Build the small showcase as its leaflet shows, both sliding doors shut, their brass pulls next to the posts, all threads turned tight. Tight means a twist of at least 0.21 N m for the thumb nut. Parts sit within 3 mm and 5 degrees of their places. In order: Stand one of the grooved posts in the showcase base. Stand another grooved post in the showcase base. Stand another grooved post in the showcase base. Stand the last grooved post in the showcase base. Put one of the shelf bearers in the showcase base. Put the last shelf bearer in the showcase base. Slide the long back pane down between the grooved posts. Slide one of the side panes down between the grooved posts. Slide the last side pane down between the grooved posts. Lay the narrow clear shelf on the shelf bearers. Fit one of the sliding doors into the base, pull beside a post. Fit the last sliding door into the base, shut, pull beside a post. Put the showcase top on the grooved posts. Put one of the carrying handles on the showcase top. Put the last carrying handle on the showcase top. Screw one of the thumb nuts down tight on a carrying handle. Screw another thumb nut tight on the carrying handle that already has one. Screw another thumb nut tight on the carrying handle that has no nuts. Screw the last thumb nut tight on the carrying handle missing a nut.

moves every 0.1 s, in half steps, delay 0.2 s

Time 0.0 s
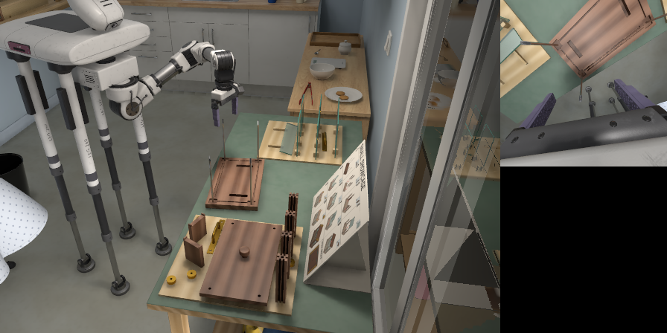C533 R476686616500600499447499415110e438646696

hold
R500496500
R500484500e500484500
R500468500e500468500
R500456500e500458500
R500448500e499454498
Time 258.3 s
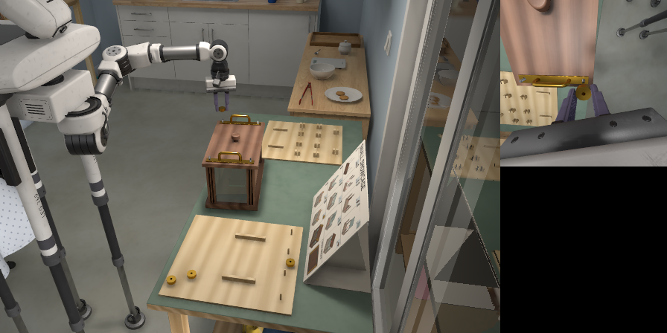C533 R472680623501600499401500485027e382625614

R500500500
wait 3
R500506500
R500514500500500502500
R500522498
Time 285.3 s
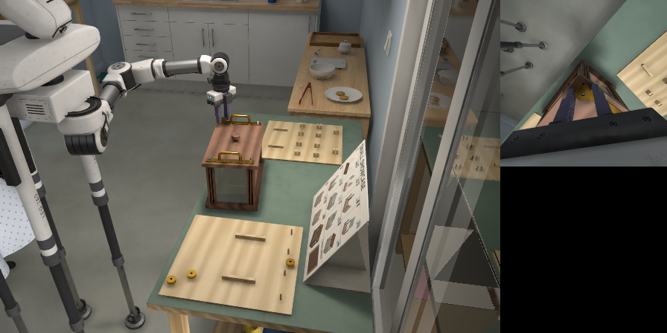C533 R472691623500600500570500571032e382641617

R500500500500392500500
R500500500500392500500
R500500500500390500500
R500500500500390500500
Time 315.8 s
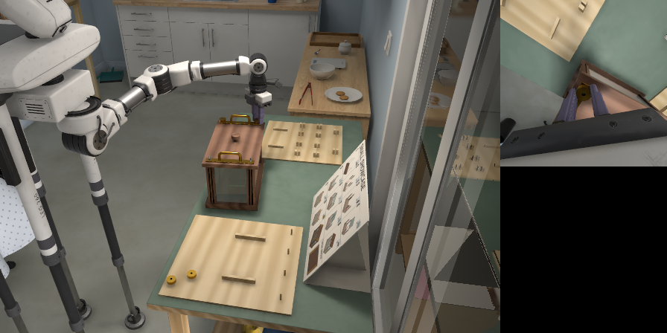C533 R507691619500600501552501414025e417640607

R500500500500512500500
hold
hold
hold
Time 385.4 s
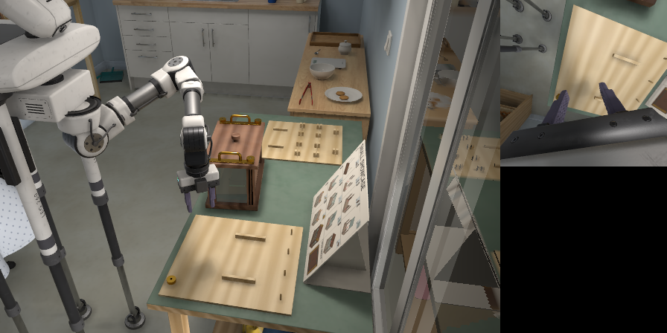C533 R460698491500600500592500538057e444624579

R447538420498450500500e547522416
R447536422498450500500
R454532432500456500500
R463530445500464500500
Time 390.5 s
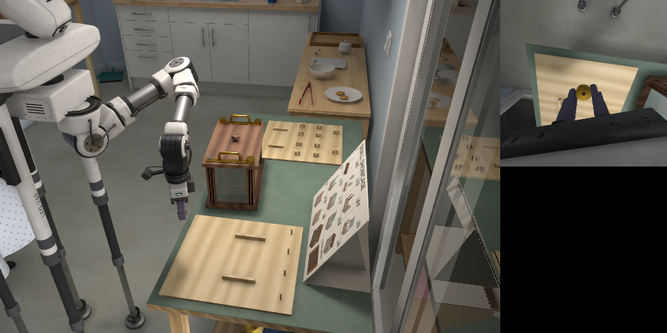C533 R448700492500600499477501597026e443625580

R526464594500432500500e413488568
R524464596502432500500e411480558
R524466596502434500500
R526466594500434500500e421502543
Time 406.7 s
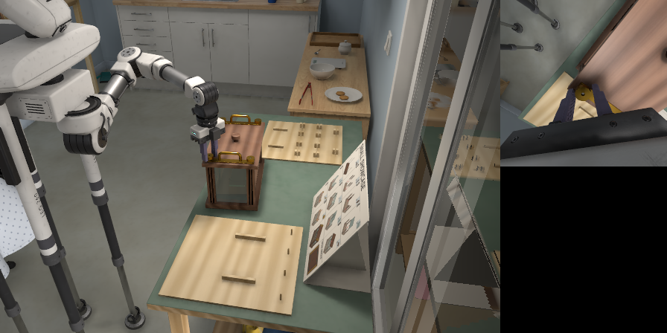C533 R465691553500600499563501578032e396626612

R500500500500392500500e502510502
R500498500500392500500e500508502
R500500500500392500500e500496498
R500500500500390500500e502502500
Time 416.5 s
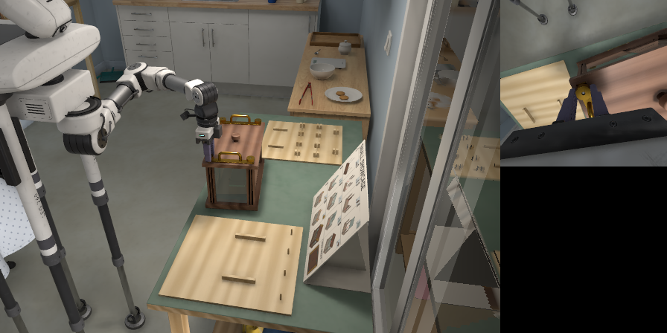C533 R465691552500600499524501597025e399641615

R500500504500608500500
R500500504500608500500e496492500
R500500504500608500500e492480501
R500500504500608500500
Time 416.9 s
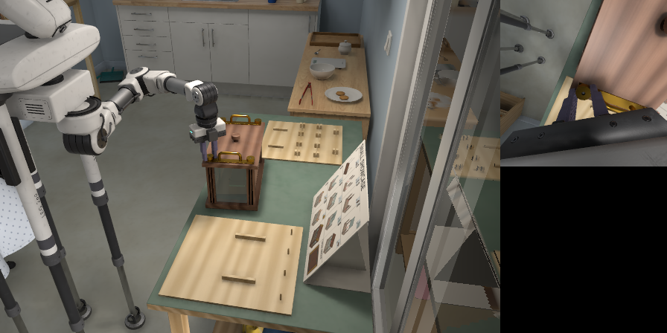C533 R465691552500600499592500539025e400646615

R502500504500608500500
R502500504500608500500e500490498
R502500504500608500500e498484498
R502500502500608500500
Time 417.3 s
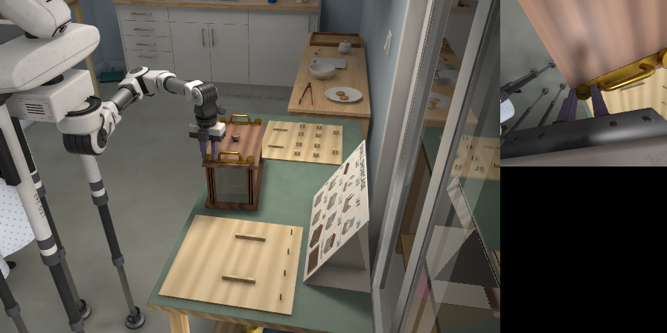C533 R464691552500600499591499460025e400646615

R504500502500608500500
R504500502500608500500e498490500
R504500502500608498500e496482498
R504500500500604498510
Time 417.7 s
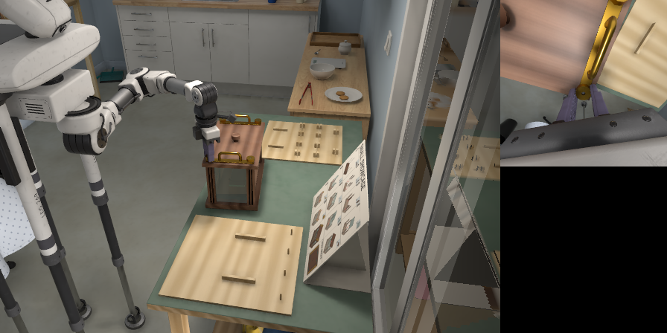C533 R464691552500600499533499405025e400646615

R504500500500586498507
R504500500500564498500
R504500500500534498500
hold
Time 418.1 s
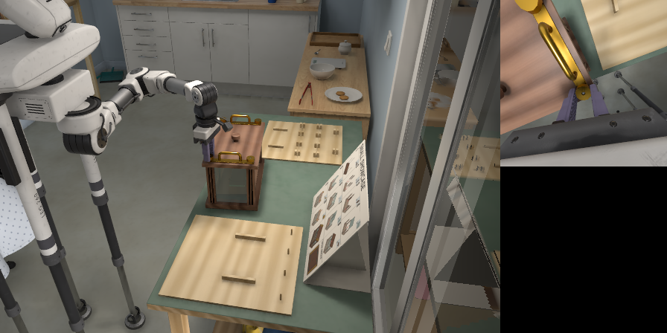C533 R464691552500600499460500409025e400646615

hold
R498500500500500500500
hold
hold
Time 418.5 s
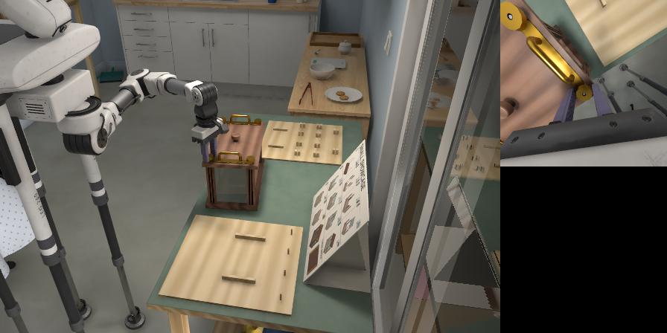C533 R465691552501600499446500416032e400647615

hold
R500500500500484500500
R500502500500464500500
R500502500500434500500
R502500500500406500500
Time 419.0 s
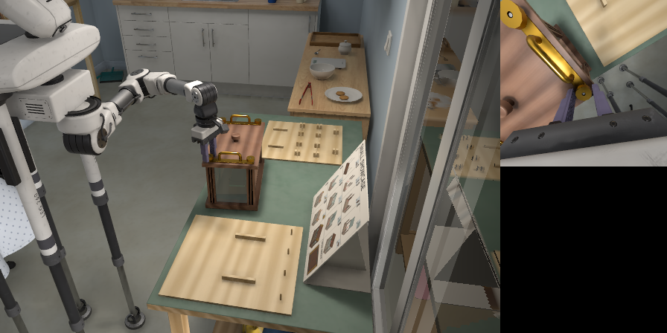C533 R464691552501600499450500413032e400646615

R502498500500392500500
R500500500500390500500
R500500500500392500500
R500500500500392500500
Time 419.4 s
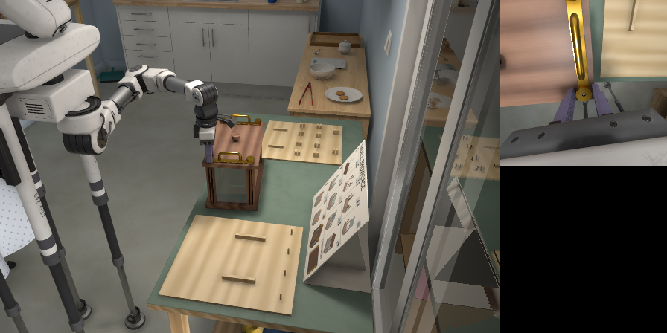C533 R465691552501600500512500401032e399642615

R500500500500390500500
R500500500500390500500
R500500500500390498500
R500498500500390498500
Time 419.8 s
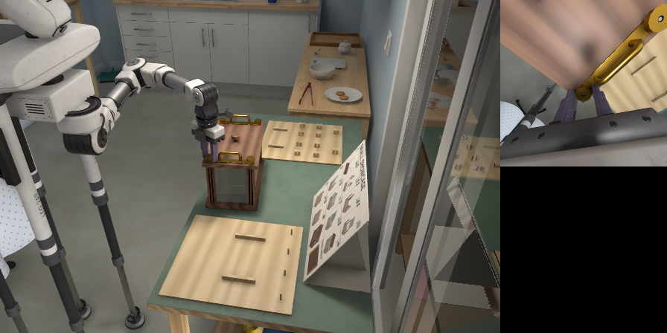C533 R465691552500600500574500433032e398636614

R498500500500392500500
R500500502500392500500
R500500502500390500500
R500500500500390500500e496494500
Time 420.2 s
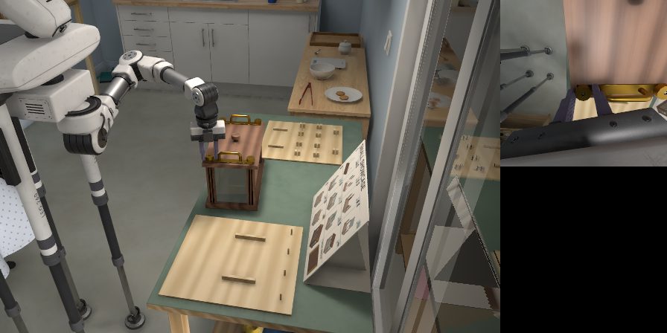C533 R464691552500600500598500520032e396628612

R500500500500390498500
R500500500500392498500e496502502
R498498500500392500500e498506502
R500500500500390500500e498500500
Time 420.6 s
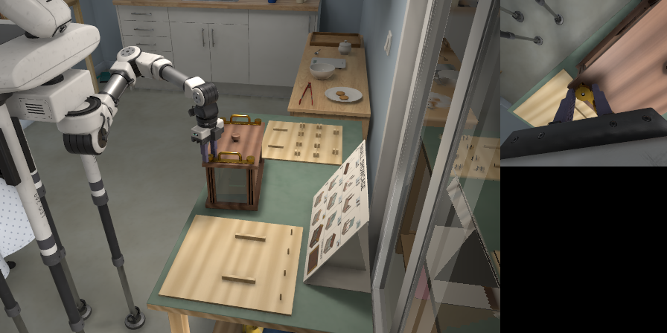C533 R465691553500600499551500586032e395624611

R500500500500390500500e500506502
R500500500500392500500
R500500500500392500500e500498500
R500500500500390500500e500506502
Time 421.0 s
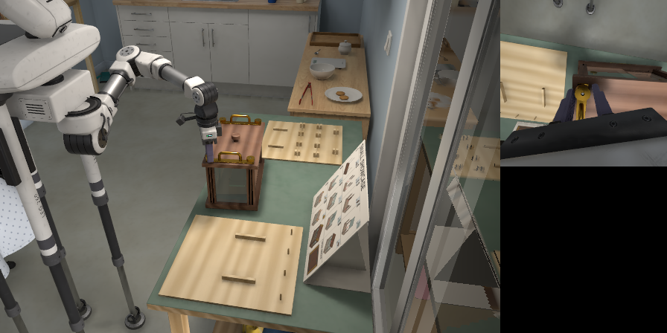C533 R464691553500600499471501596032e395625612

R500500500500390500500e498500500
R500500500500394500482e500506502
R500500500500414500500
R500500500500438500500e498492498
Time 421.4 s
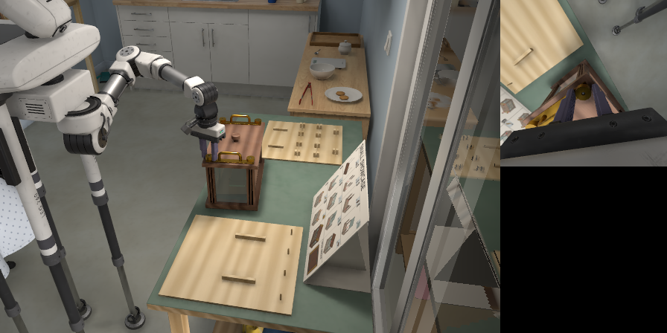C533 R464691553501600499410501543032e395625611

R500500500500466500500
hold
hold
R500500498500516500500
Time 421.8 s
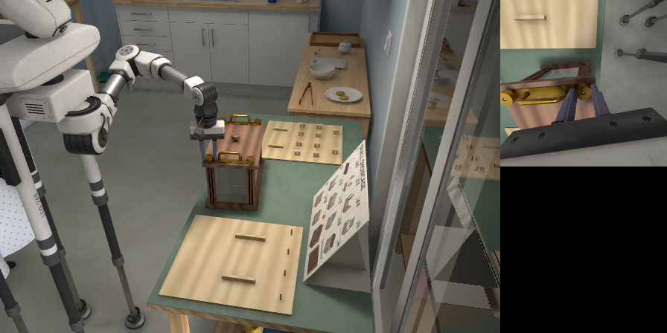C533 R464691553501600499400501496027e395624611

R500500498500536500500
R500500498500564500500
R500500498500588500500
R500500498500600500500
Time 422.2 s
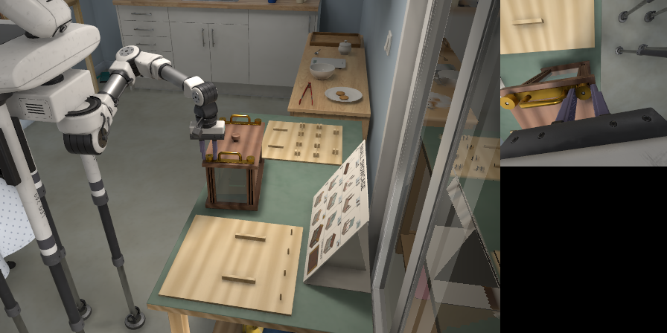C533 R464691553501600499400501508027e395625612

R500500498500604500500
R498500498500604500500
R498500498500604500500
R498500500500604500500
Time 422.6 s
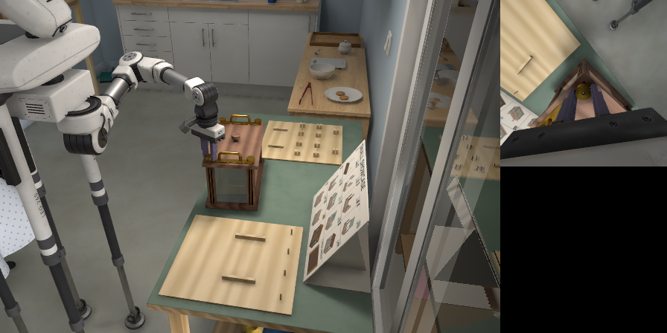C533 R465691553501600499429501571027e396631613

R498500500500602502500e508534505
R498500500500602502500
R498500502500600500500
R498500502500584500500
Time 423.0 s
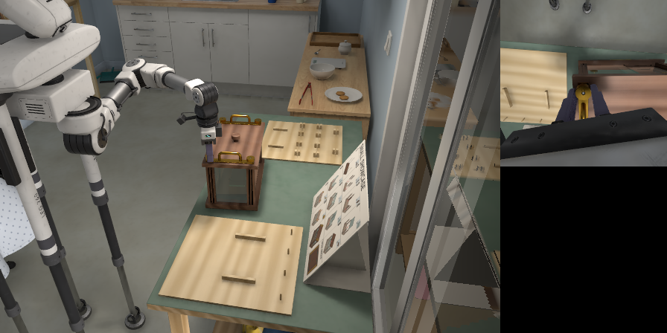C533 R465691552500600499499501600027e398638614

R498500502500564500500
R498500502500552502500
R498500502500548502500
R498500504500546500500
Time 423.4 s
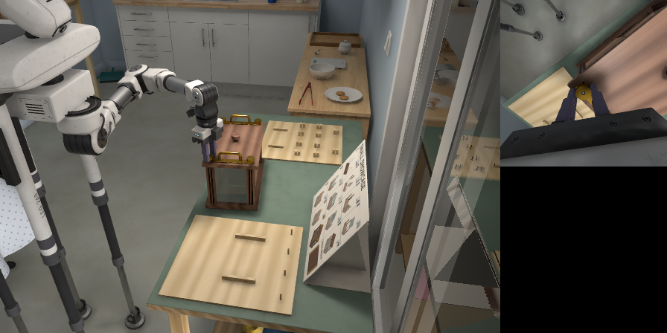C533 R465691552501600499558501582027e399643615

R498500504500544500500
R500500504500544500500e498498500
R500500504500546500500e494476499
R500500504502546500500
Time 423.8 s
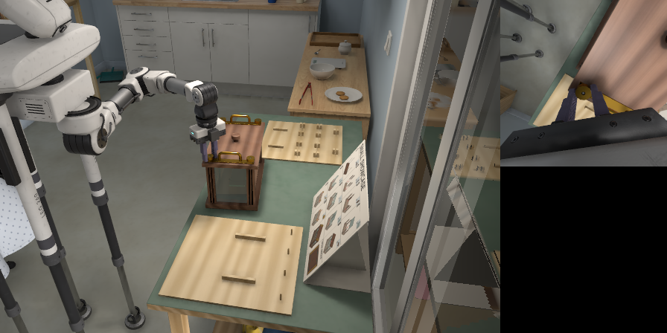C533 R465691552500600499582500557027e400645615

R500500504502544500500
R500500504502544500500
R500500504500544500500
R500500504500544500500
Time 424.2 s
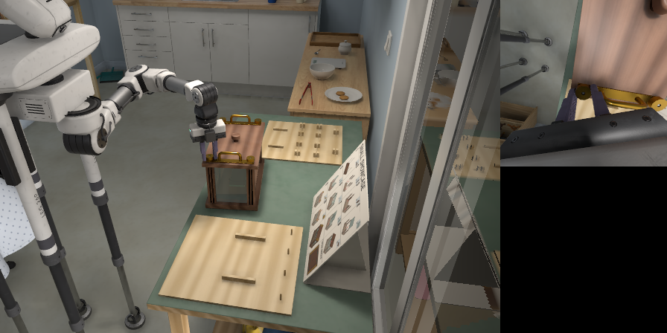C533 R465691552500600499597500526027e399643615

R502500504502546500500
R502500504502546500500
R502500504502544500500
R502500504502544500500e496476498
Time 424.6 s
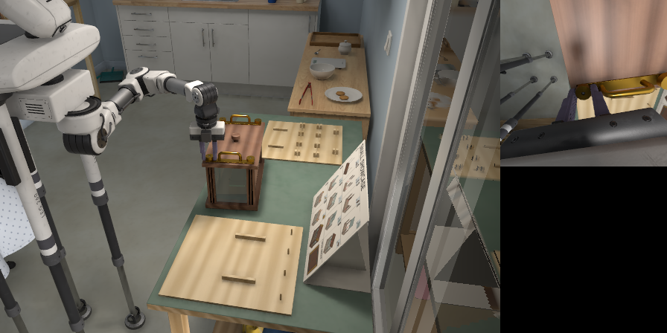C533 R464691552500600499600500492027e400645615

R502500504502546500500e494468499
R502500504500546500500
R504500504500544500500
R504500504502546500500
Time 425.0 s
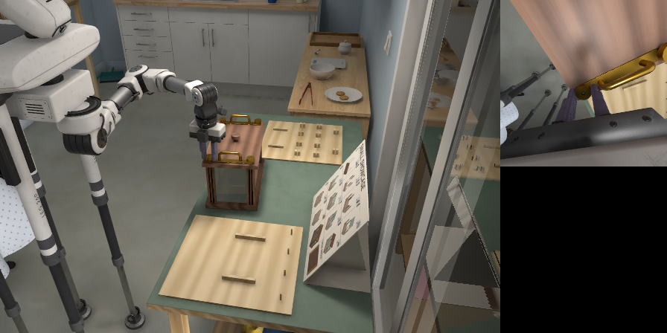C533 R464691552500600499593499464027e399643615

R504500502502546498500
R502500500500534498500
R502500500500522500500
R502500500500516500500
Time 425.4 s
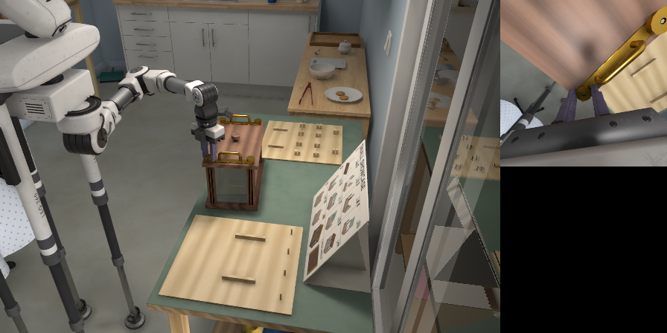C533 R464691552500600500574500432027e400645615

R502500500500516500500
R502500500500516500500
R502500500500518500500
R500500498500526500500
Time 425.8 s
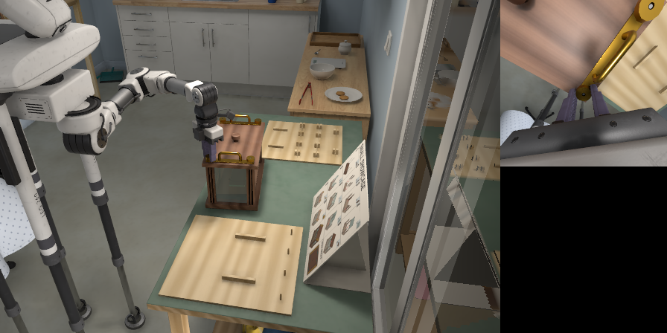C533 R465691552500600500563500423026e400645615

R500500498500538500500e496486500
R500500498500546500500e494470499
R500500498500544500500
R500500500500492500500e502506500
